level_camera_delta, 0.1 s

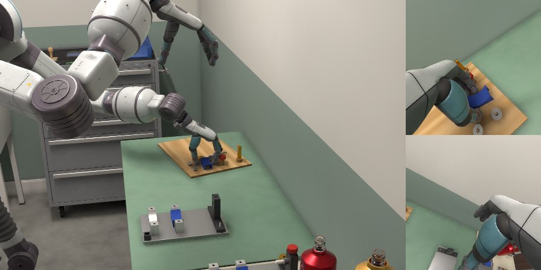R -51 369 1521, 0 100 0, 100 0 3, 119, tips 21 -14 152, 30 130 154, 6 130 155. L -4 862 1895, 1 100 1, -98 1 -22, 39, tips 21 -29 153, 34 -88 155, 9 -88 155. Camera 892, -1 37 93, 100 2 0

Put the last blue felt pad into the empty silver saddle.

R500500500 L500500500500500500495t500496500i500504500m500504500
